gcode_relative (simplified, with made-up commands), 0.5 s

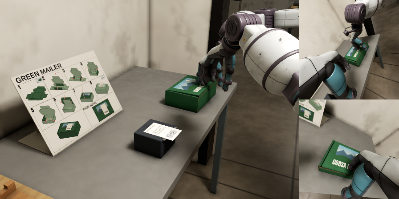R 681 1 115, -22 9 -97, 89 -38 -24, 70, tips 22 13 153, 30 103 155, 6 103 154. L 616 256 218, 1 -1 -100, -71 70 -1, 70, tips 21 -13 153, 30 -103 155, 6 -104 154. Base. Camera 477 1266 596, 34 -84 -42, -93 -38 0

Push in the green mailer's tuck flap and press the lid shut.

T1 G91 G1 X0.2 Y-0.1 Z-8.4 A0.0 B0.0 C0.0 S70.0
T2 G91 G1 X0.0 Y0.0 Z0.0 A0.0 B0.0 C0.0 S70.0
